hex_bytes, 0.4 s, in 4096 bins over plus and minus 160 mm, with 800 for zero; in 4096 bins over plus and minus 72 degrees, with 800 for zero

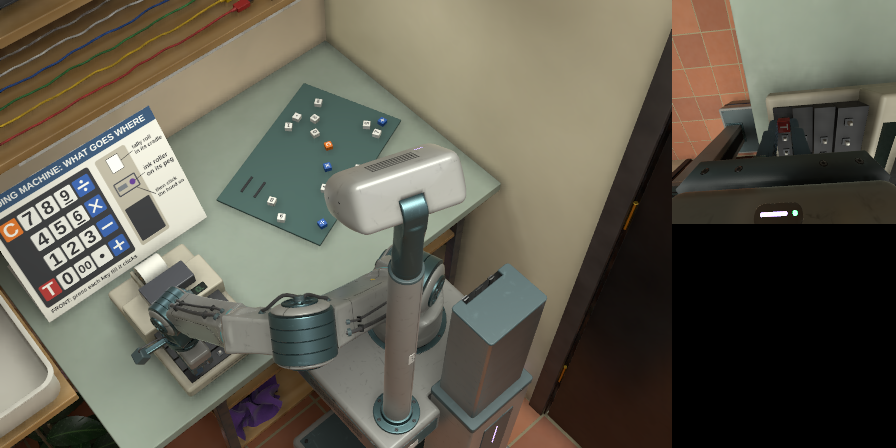R -333 1605 766, 0 100 0, -65 0 76, 17. Base. Camera 1674, -2 82 57, 100 3 0

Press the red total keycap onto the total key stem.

7FB801899800800800ED3800800800
